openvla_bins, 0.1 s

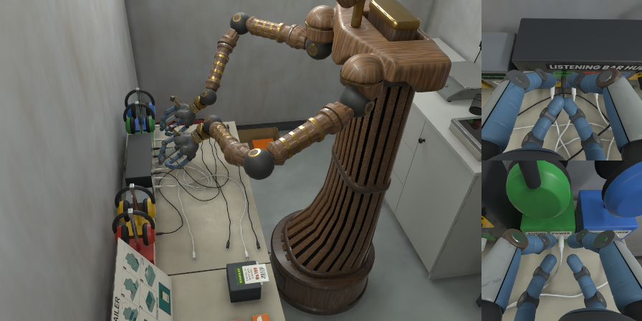R -385 -163 2207, -80 53 28, 32 -3 95, 31, tips 0 -25 179, 25 0 179, 0 25 179, -25 0 179. L -337 3 1912, -78 55 29, -54 -83 12, 23, tips 0 26 179, 25 0 179, -10 -17 174, -23 -11 177. Base. Camera 1381, 1 -77 -63

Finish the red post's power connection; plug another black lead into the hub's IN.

144 124 127 126 142 131 41 128 128 128 128 128 128 128 128 128 128 128 128 136 135 117 131 123 116 39 128 128 128 128 128 128 129 127 129 126 130 129 128 128 128
